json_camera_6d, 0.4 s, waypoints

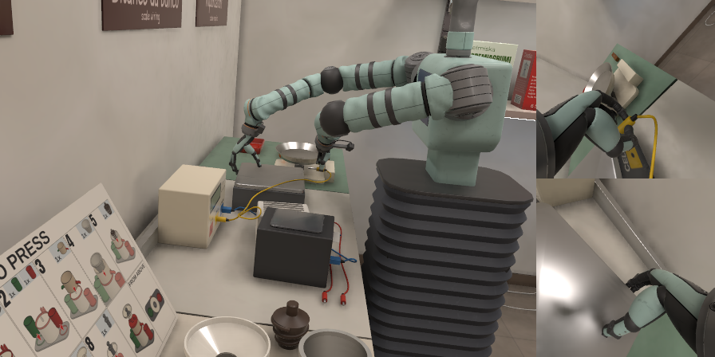R -69 -36 1655, 33 90 29, -94 30 14, 66, tips 13 0 105, 17 79 105, 4 79 105. L 177 -25 1664, -18 93 31, -3 31 -95, 3, tips 14 -28 90, 17 -48 92, 6 -37 53. Base. Camera 574, 8 -95 -31
{"right": {"position": [-0.069, -0.036, 1.655], "rotation": [-0.041, 0.316, -0.948, -0.942, 0.304, 0.142], "gripper": 0.066, "thumb": [0.013, 0.000, 0.105], "index": [0.017, 0.079, 0.105], "middle": [0.004, 0.079, 0.105]}, "left": {"position": [0.177, -0.025, 1.664], "rotation": [0.984, 0.177, 0.032, -0.026, 0.312, -0.950], "gripper": 0.003, "thumb": [0.014, -0.028, 0.090], "index": [0.017, -0.048, 0.092], "middle": [0.006, -0.037, 0.053]}, "base": [0.000, 0.000, 0.000]}

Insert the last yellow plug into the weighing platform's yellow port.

{"right": {"position": [-0.068, -0.036, 1.655], "rotation": [-0.041, 0.316, -0.948, -0.942, 0.305, 0.142], "gripper": 0.064, "thumb": [0.013, 0.000, 0.105], "index": [0.018, 0.077, 0.105], "middle": [0.004, 0.077, 0.106]}, "left": {"position": [0.170, 0.026, 1.669], "rotation": [0.992, 0.117, 0.042, 0.003, 0.317, -0.949], "gripper": 0.000, "thumb": [0.015, -0.036, 0.087], "index": [0.017, -0.039, 0.087], "middle": [0.006, -0.037, 0.053]}, "base": [0.000, 0.000, 0.000]}
